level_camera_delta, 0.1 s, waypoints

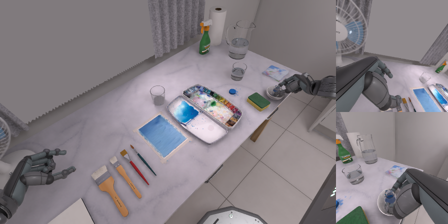R 534 678 667, -51 81 29, 48 -1 88, 18, tips 18 31 148, 18 79 149, 8 53 75, -12 51 67, -26 49 61. L -363 522 233, 62 57 54, 65 0 -76, 38, tips 18 -17 148, 18 -94 149, 7 -52 88, -11 -48 78, -26 -47 70. Camera 728, -5 78 63, 100 6 0

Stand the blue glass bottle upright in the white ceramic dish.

R500510500500499500486t502523493i504478493m500500500r500500499l501500500 L500500499500500500501t500500500m500500500r500500500l500501499
